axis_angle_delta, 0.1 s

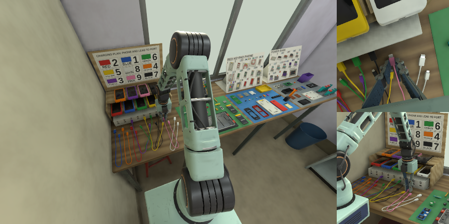R 545 -40 22, 8 -1 -100, -6 -100 0, 15. Base. Camera -5 109 708, 64 -22 -74, -32 -95 0

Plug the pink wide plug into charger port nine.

position: 0.0 -0.1 0.4; gripper: 0.7
